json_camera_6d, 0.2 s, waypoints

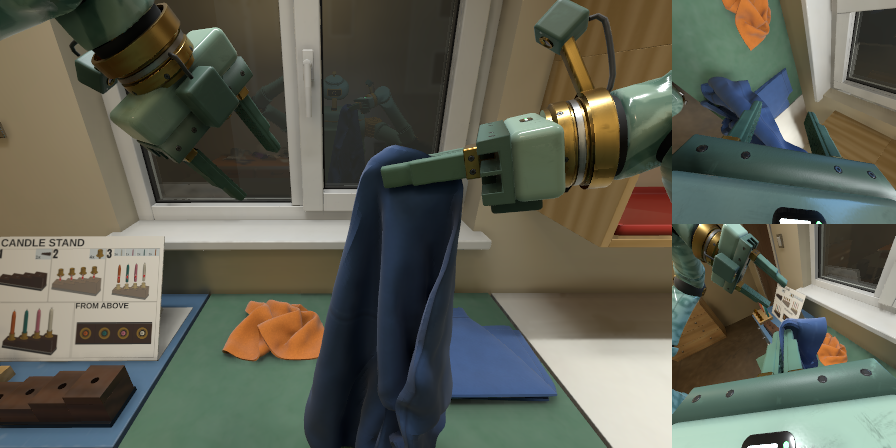R 59 -48 282, -87 8 49, 43 -38 82, 3. L -97 -67 333, 36 49 79, 49 -83 28, 61. Base. Head 0 24. Camera 1354, 0 -91 -41
{"right": {"position": [0.059, -0.048, 0.282], "rotation": [-0.254, -0.921, -0.294, 0.426, -0.379, 0.821], "gripper": 0.003}, "left": {"position": [-0.097, -0.067, 0.333], "rotation": [-0.793, -0.284, 0.539, 0.488, -0.826, 0.282], "gripper": 0.061}, "base": [0.000, 0.000, 0.000], "head": [0.000, 0.422]}

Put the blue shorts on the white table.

{"right": {"position": [0.062, -0.053, 0.281], "rotation": [-0.253, -0.921, -0.295, 0.427, -0.380, 0.821], "gripper": 0.000}, "left": {"position": [-0.111, -0.078, 0.319], "rotation": [-0.794, -0.282, 0.538, 0.486, -0.827, 0.284], "gripper": 0.064}, "base": [0.000, 0.000, 0.000], "head": [0.000, 0.422]}
